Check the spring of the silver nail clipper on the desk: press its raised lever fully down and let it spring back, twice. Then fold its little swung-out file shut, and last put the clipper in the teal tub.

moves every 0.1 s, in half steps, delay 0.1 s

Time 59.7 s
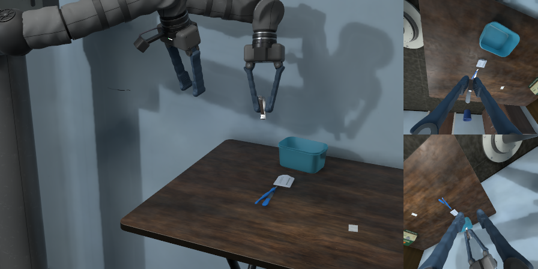C521 R493606602520594528436491576032e400567572 L545632631507594466596484477010e458557653

R496490496 L637564546487414461500
L627572543483420461500
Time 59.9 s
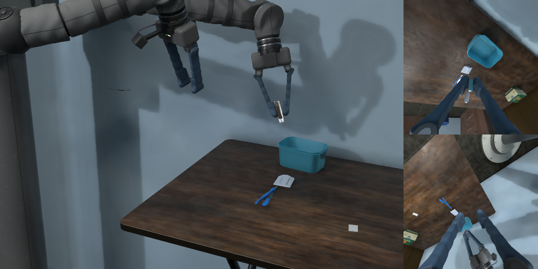C521 R493605602520594528436491576032e400566572 L556637635525591468597474501010e458562654

L604574535482434467500
L574566525488454475500
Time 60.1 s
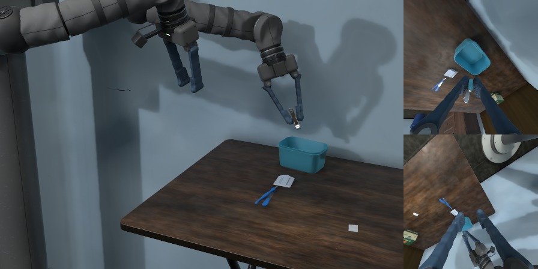C521 R493605602520594528436491576032e400566572 L565643638539587470592466521010e458568656

L543548515491472483500
L520528507
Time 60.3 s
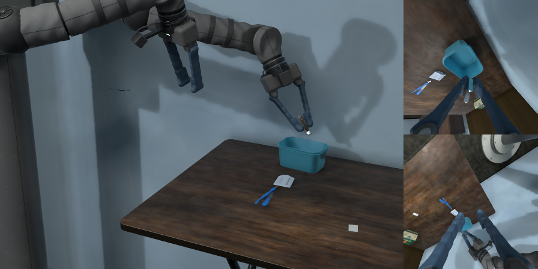C521 R493605602520594528436491576032e400566572 L570648640546584472587462531010e459572657

hold
hold
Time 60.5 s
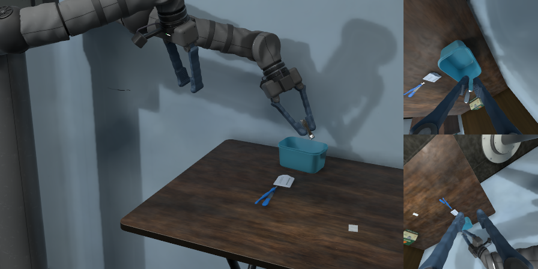C521 R493605602520594528436490576032e400566572 L571649640549583472586461533010e459573657

hold
hold
